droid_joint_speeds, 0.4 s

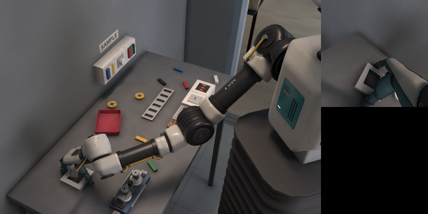R joints 41 -3 42 -33 -59 58, 636 -271 15, 0 0 -100, 71 -71 0, 96, tips 15 -12 123, 24 106 124, 6 106 126, -10 40 66, -21 39 60. Torso joints 440. Base. Camera 579 532 1042, -22 -70 -68, -95 30 0

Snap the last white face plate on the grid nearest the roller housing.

[0.00, 0.00, 0.00, 0.00, 0.00, 0.00, 0.22, 0.000, 0.035, 0.003, 0.000, -0.031, 0.001, 0.000, -0.032, -0.001, 0.000, 0.000, 0.000, 0.000, 0.000, 0.000, 0.000, 0.000, 0.000, 0.000]
